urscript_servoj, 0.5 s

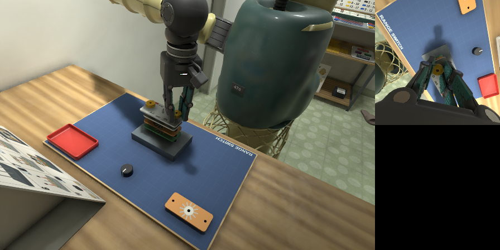R joints 114 28 88 112 -67 -91 -156, 592 41 946, 0 0 -100, 86 -50 0, 22. Torso joints 409. Camera 927 346 1291, -59 -47 -65, -68 73 10
servoj([1.9979, 0.4847, 1.5387, 1.9466, -1.1612, -1.5870, -2.7264])
rq_move(205)
set_torso([0.409])

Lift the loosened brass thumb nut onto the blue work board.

servoj([2.0267, 0.4785, 1.5309, 1.9253, -1.1357, -1.5906, -2.6483])
rq_move(254)
